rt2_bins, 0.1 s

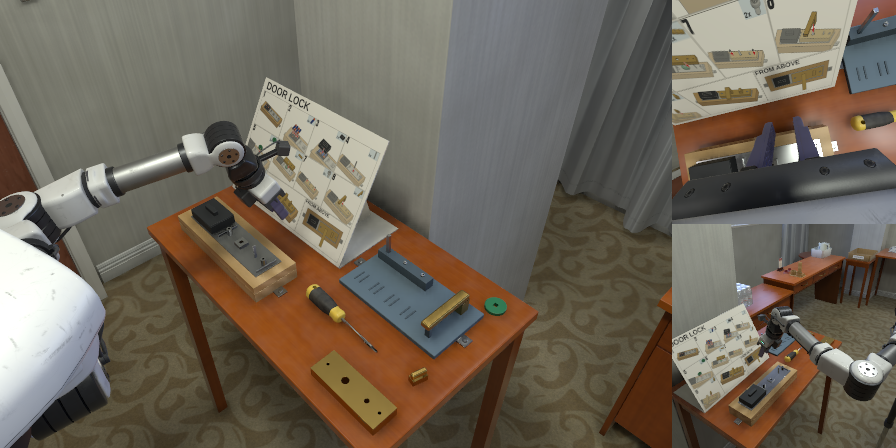R 799 58 135, 38 -14 -91, -35 -94 0, 26. Base. Camera 79 -504 865, 65 38 -65, 48 -88 -4

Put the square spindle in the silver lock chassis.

0 133 106 129 128 127 128 194 128 128 128
